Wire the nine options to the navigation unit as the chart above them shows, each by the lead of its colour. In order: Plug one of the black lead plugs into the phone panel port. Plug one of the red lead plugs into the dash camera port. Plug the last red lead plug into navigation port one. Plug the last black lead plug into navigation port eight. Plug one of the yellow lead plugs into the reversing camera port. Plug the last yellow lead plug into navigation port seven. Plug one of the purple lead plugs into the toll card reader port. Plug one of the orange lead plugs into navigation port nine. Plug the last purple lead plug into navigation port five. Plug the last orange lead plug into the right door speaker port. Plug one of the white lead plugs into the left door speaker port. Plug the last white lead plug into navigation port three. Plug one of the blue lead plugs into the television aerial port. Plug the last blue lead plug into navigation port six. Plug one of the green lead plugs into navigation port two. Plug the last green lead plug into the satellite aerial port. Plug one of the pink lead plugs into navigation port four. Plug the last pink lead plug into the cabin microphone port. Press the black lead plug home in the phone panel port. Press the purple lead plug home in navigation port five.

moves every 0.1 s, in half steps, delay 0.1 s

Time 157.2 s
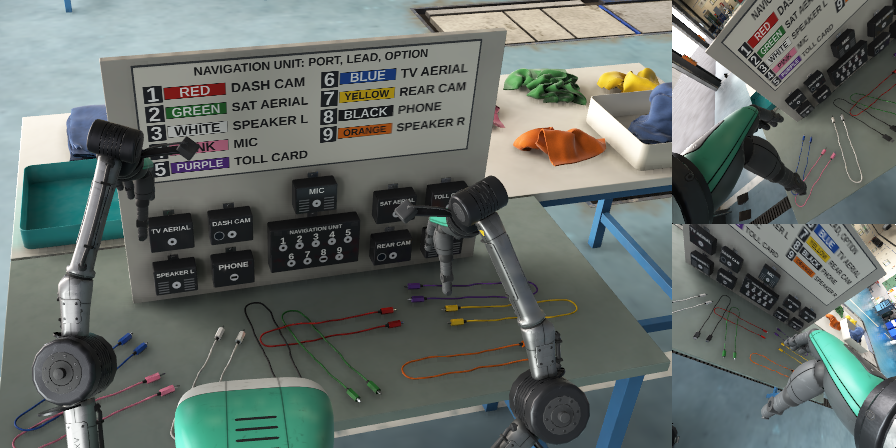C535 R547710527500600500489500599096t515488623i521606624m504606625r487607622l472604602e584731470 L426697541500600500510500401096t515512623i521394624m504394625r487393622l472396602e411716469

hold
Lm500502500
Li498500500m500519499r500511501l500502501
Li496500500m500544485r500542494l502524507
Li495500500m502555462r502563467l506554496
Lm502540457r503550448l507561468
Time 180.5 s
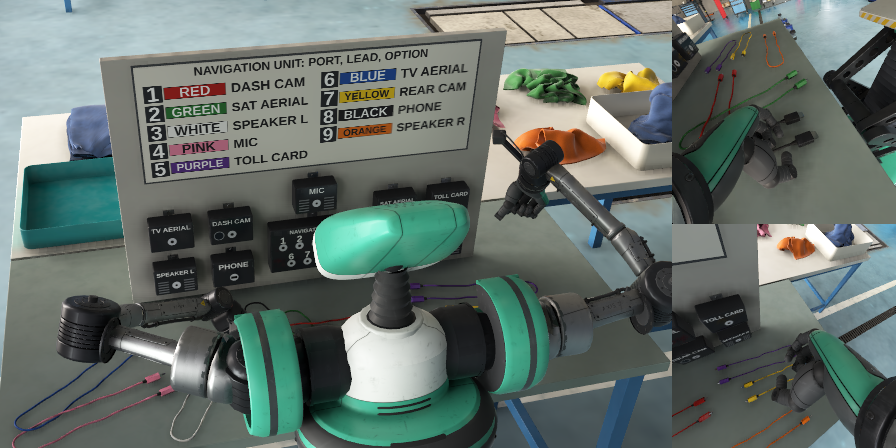C535 R596752624458591500556526579012t517528606i518566607m506543575r490540566l479539560e649734540 L479816561514592464407500463014t517473606i517432608m506456574r490460566l479461560e404735512

L508506475
L509508471t500501501e494512482
L508512475e494514484
L505512481
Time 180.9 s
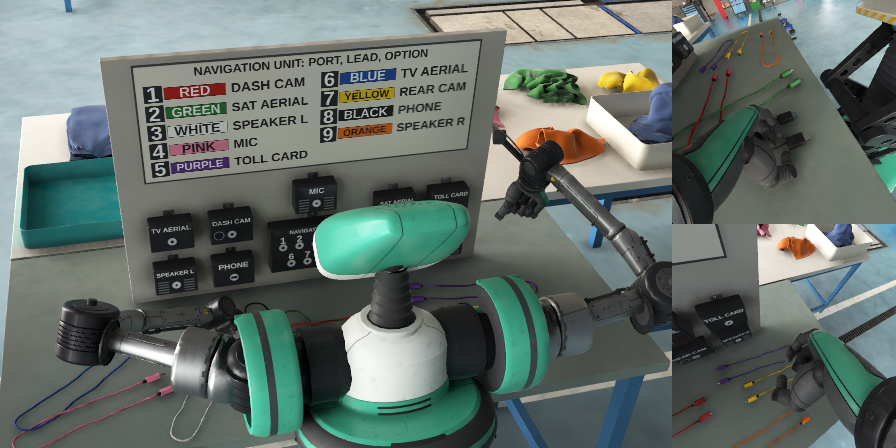C535 R596752623458591500556526579012t517528606i518566607m506543575r490540566l479539560e649734540 L481817557514592464407500462013t517473605i518433607m506456574r490460566l479461560e403736510

L501512488498500500500i499499502
Lt500502503
Li499498502
L500510492
L498508491t500503503i499498502
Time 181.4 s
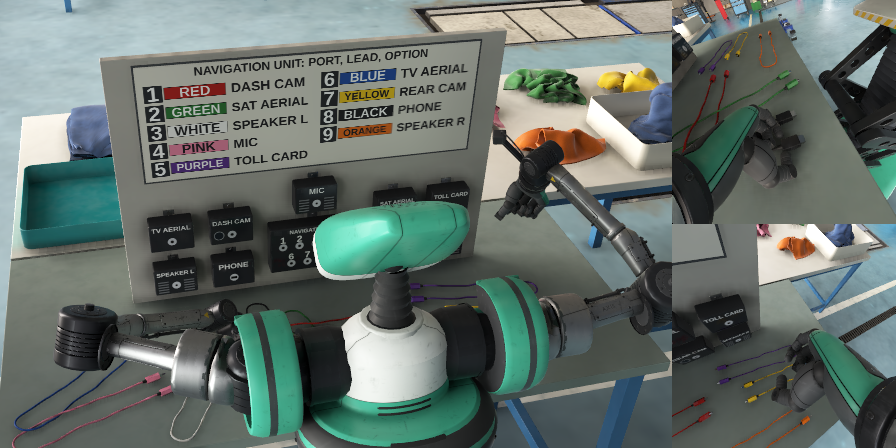C535 R596752624458591500556526579012t517528606i518566607m506543575r490540566l479539560e649734541 L481817556515592465407500462012t517472605i517433607m506456574r490460566l479461560e402737509

L498504491t500500503i500501502
L498504491t500497501i500504501
Li501505500
Lt500497500i500505500
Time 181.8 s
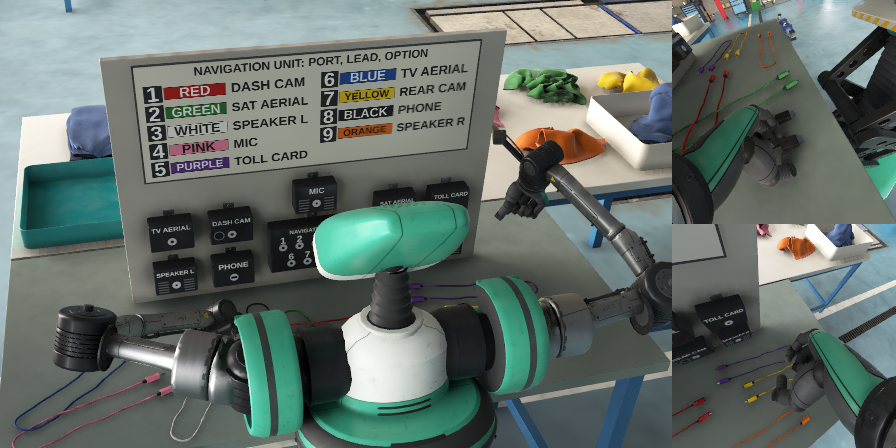C535 R596752624458591500556526579012t517528606i518566607m506543575r490540566l479539560e649734541 L481817555515592464407500462010t517471606i517435608m506456574r490460566l479461560e402737508

Lt500498500i501505500
Li500505500
Lt500499499i500503499
Lt501491496i502509495m500500497r500499498l500500498
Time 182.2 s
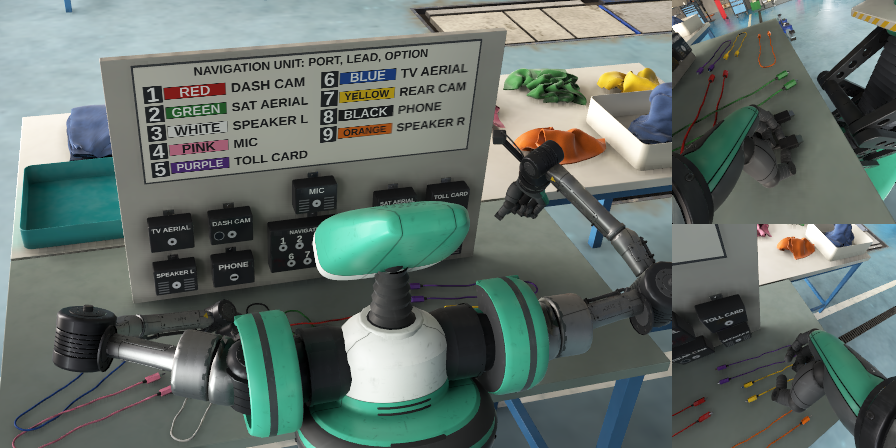C535 R596752624458591500556526579012t517528606i518566607m506543575r490540566l479539560e649734540 L481817555515592464407500462006t518469606i518439608m506457574r490460566l479461560e402737508

Lt502483492i503515491r500500497l501500497
Lt502482491i504517490m500500497
Lt502480490i503519489m500500497r500500497l501499497
Lm500500497r500500497
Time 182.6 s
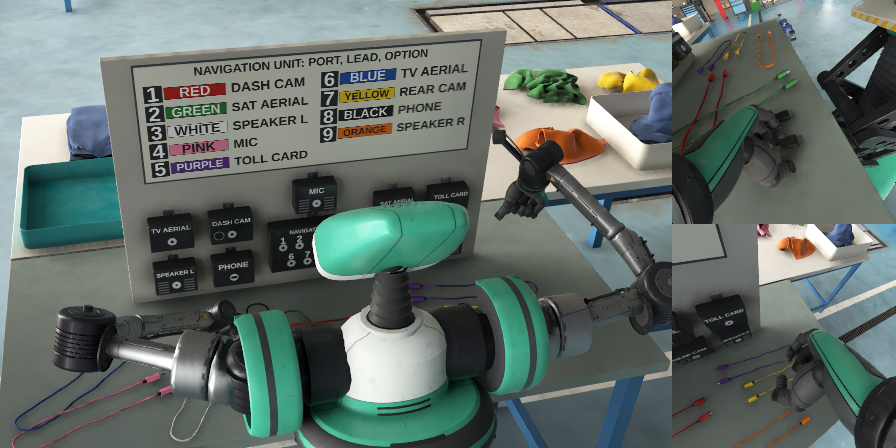C535 R596752624458591500556526579012t517528606i518566607m506543575r490540566l479539560e649734541 L481817555515592464407500462005t518468606i518439607m506456571r490460563l479461557e402737508

Lm500500497r500500497l500500498
Lt501480488m500500497r500500497l500500498
hold
L498500500i504519488m500500497r500499497l500499498
L499478498
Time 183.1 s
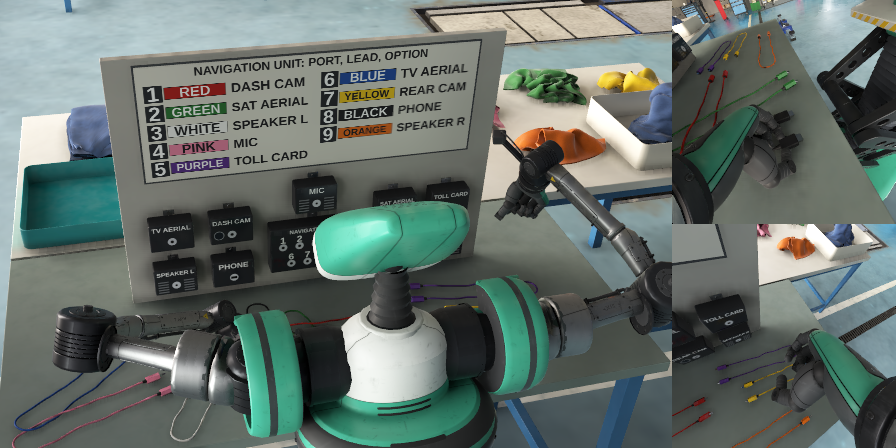C535 R596752623458591500556526579012t517528606i518566607m506543575r490540566l479539560e649734541 L481817555515592464407500463005t519468606i518439608m506456567r491460559l479460554e402737508

L500450500500502500500
L500430502500506500500t500484491i503516490m500499498r499499499l500499498
L497428503500514500500t500488494i502513493r499499499
L493448513500530502500t500486493i502515492
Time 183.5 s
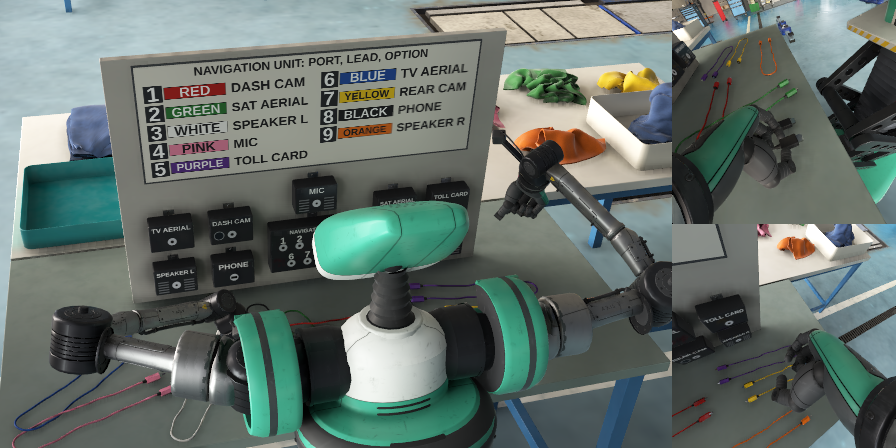C535 R596752624458591500556526579012t517528606i518566607m506543575r490540566l479539560e649734541 L481808555514592464407500464005t518468606i519439608m506456564r490459557l479459552e402735505

L491472520498544500500t501484491i503517490m500499499r500498499
L489488526498552500500t501482490i504518489
L489494526498554500500t502480489i505520487
L490494524500556500500t502482490i504519488
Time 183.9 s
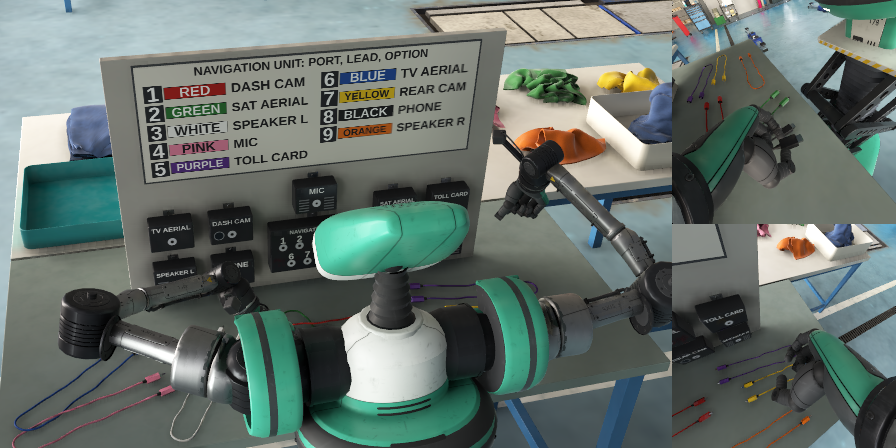C535 R596752624458591500556526579012t517528606i518566607m506543575r490540566l479539560e649734541 L479801558503592461400500492006t518468606i518439608m506455562r490457556l478458550e404732514

L490496522500556500500t501487493i503515492l500499500
L490496524500556502500t500491495i502510494m500500499r500499499e541492566
L490496524500554502500t500489494i502512493e544490563
L488494524500554500500t501487493i503514492m501500500
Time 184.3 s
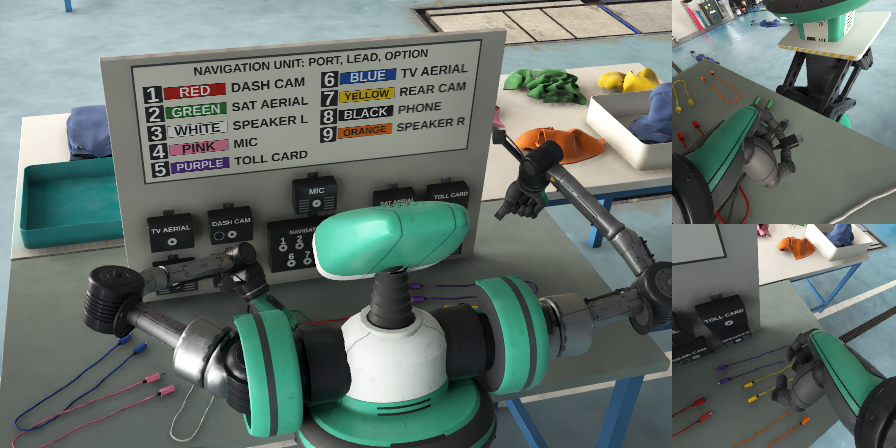C535 R596752624458591500556526579012t517528606i518566607m506543575r490540566l479539560e649734540 L476800564488592463405500532006t518468606i518439608m506455562r490457556l478458550e412732529

L488496522500556500500t501488493i503513492m500500501
L488494522500556502500t500490495i502511494
L490494522500556502500t500488494i501513492
L490494524500554502500t500489495i501512493
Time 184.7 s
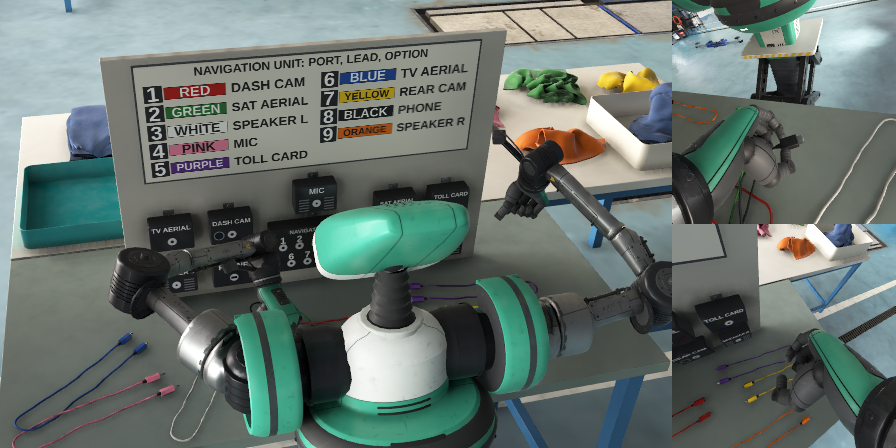C535 R596752624458591500556526579012t517528606i518566607m506543575r490540566l479539560e649734540 L473799569474592471425500567006t518468606i519439608m506455562r490456555l478458550e421731540

L488494522500554500500t501488494i503513493r499501500
L488494522500556500500t501486492i503515491
L488494522500556500500t501487493i503514492e535486525
L488494524500554502500t502486493i501515491e539472524
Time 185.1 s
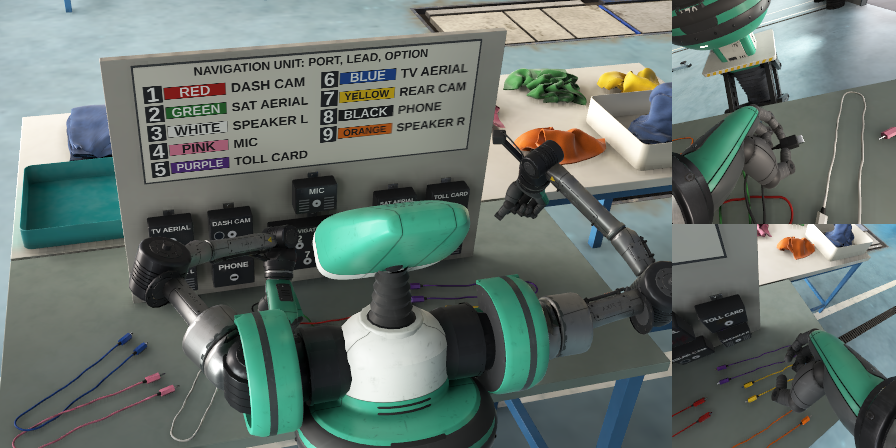C535 R596752624458591500556526579012t517528606i518566607m506543575r490540566l479539560e649734540 L470798574465592483458500591006t518468606i520439608m506455562r490457555l478458550e428730546

L488494524500554502500t501487493i498514491e536468520
L488494522502556500500t501489495i499512493e535460515
L488494522500556500500t501491495i502510494e529464509
L488494522500554500500e519474505
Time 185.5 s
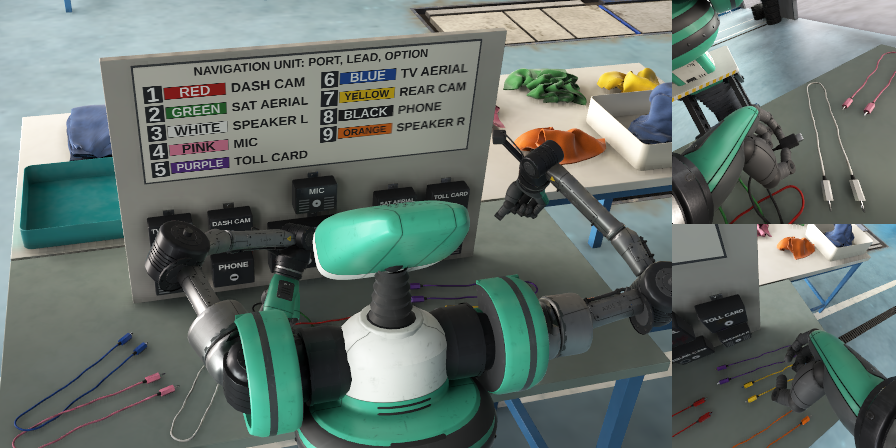C535 R596752624458591500556526579012t517528606i518566607m506543575r490540566l479539560e649734540 L467797579461592499497500600006t518468607i518439608m506455562r489457555l478458550e436724550

L486494523500554500500
L486494523500556500500
L486494523500556500500
L486494523500554500500l500501500
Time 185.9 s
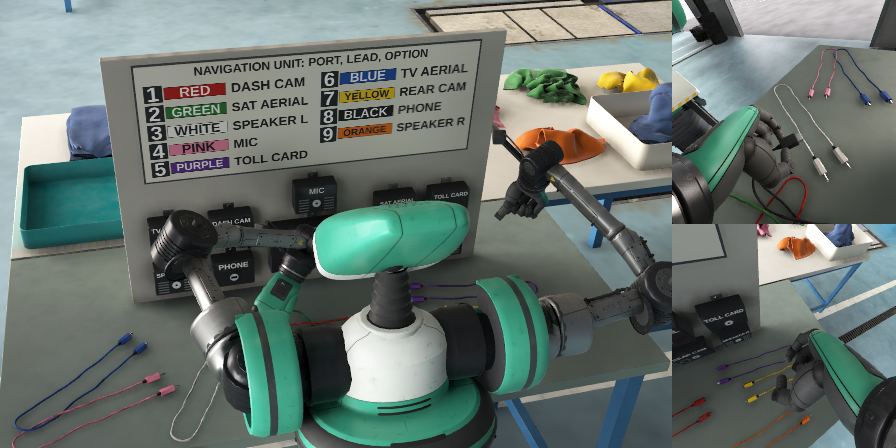C535 R596752624458591500556526579012t517528606i518566607m506543575r490540566l479539560e649734540 L464796585464592514537500593006t518468606i518439608m506455562r489457555l478458550e438719551

L486494523502554500500
L488494524502554500500
L486494523500554500500i502511494
L485494525500554500500i502510494
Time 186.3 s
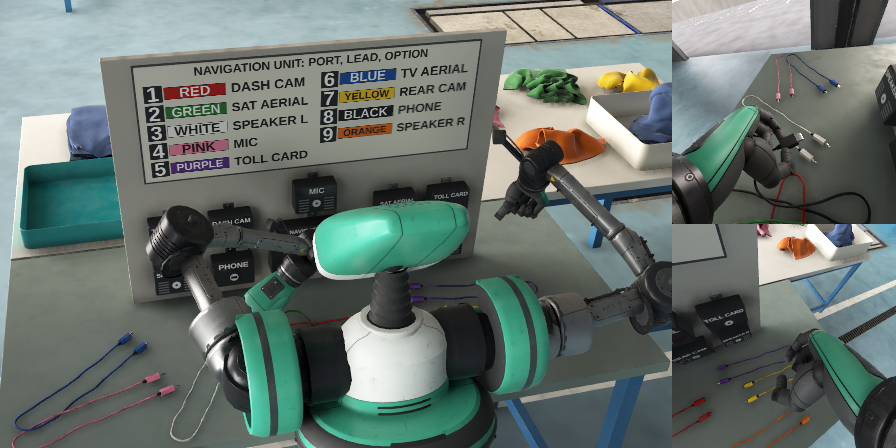C535 R596752624458591500556526579012t517528606i518566607m506543575r490540566l479539560e649734540 L462795591472592528570500571006t518468606i518439608m506455562r489457555l477458550e436716549

L485496527500554500500
L483498535500552500500t501489494i503512493
L480506545500546500500t501487493i503514492
L481516557500530500500t501485492i503516490
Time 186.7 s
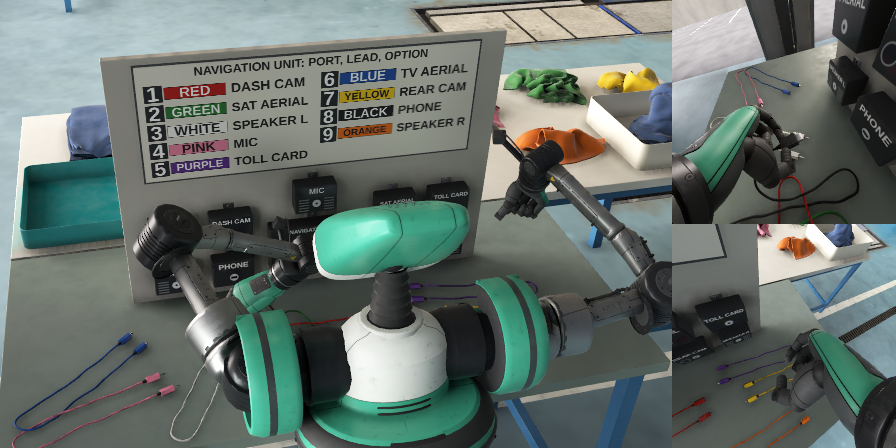C535 R596752624458591500556526579012t517528606i518566607m506543575r490540566l479539560e649734540 L459794597485592536592500539006t518468606i518439608m506455562r489457555l477458550e432713544

L479526567502512500500t501483491i502517489
L482528563502504500500t502481490i503519488
L487522552t502480489i504520487
L493512529
